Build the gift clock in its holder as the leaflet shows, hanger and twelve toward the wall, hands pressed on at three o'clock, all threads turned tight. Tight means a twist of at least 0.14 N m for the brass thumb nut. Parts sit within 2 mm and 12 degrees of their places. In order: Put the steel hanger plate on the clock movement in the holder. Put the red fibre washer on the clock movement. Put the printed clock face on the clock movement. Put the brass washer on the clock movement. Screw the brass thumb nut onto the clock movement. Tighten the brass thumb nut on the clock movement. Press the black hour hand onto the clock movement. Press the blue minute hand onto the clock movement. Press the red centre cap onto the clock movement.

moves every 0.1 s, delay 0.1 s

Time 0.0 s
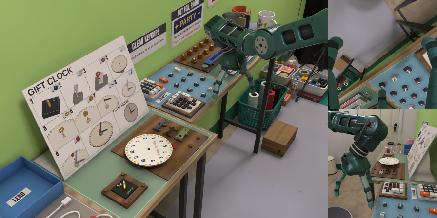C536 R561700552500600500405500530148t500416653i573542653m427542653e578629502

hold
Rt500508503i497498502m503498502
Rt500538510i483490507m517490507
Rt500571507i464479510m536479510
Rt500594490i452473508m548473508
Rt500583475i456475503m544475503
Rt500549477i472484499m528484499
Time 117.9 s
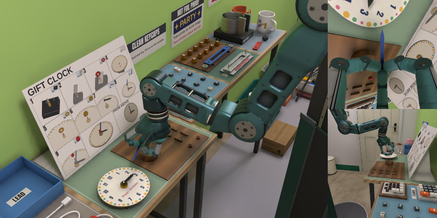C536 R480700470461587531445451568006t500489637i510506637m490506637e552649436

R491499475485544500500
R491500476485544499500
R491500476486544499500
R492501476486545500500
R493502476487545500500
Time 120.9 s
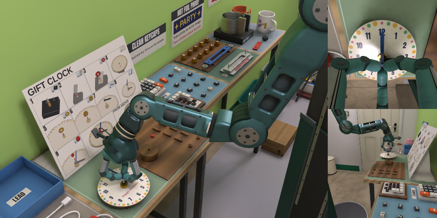C536 R470703441499600500592500540006t500489637i510506637m490506637e550649432

hold
Rt500513490i481490481m519490482
hold
hold
R501506500
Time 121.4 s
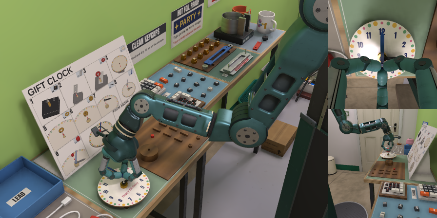C536 R470702441499600500592500540006t500489637i510506637m490506637e550649432

R501511499
R501511499
R500507500
R500504500
R500503500
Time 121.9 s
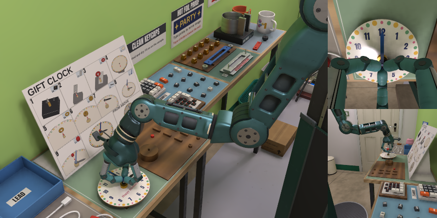C536 R470706441500600500592500540006t500489637i510506637m490506637e551649432

R500503500
R500503500
R500502500
R500502500
hold
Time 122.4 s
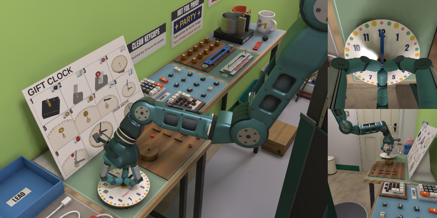C536 R470708441499600500592501540006t500489637i510506637m490506637e551649432

hold
R500506500
R500510500
R500514500500500499500
R500516500t500513491i481490482m519490483
R500516500t500514490i482489484m518489484
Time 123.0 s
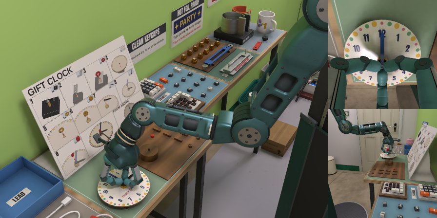C536 R470708441498600500592502540006t500488636i510506636m490506636e550649432

R500514500
R500510500
R500505500
R500502500
R500499500
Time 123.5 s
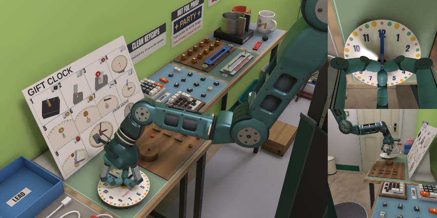C536 R470708441499600500592501540006t500488636i510506636m490506636e550649432

R500498500
R500497500
hold
hold
hold
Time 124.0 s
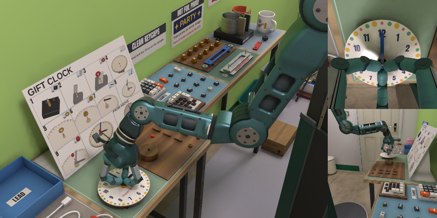C536 R470707441500600500592500540006t500488637i510506637m490506637e550649432

R500501500
R500502500t500511492i486492488m514492488
Rt500504497i495497496m505497496
Rt500499500i501500500m499500500
Rt500498500i501501500m499501500
Rt500497500i502501500m498501500
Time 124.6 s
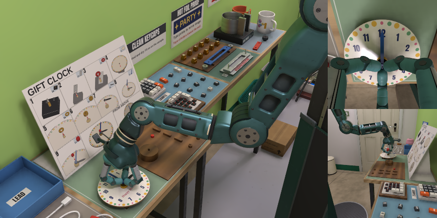C536 R470708441500600500592500540006t500488637i510506637m490506637e550649432

Rt500496500i503502500m497502500
Rt500496500i505503500m495503500
Ri504502500m496502500
hold
hold
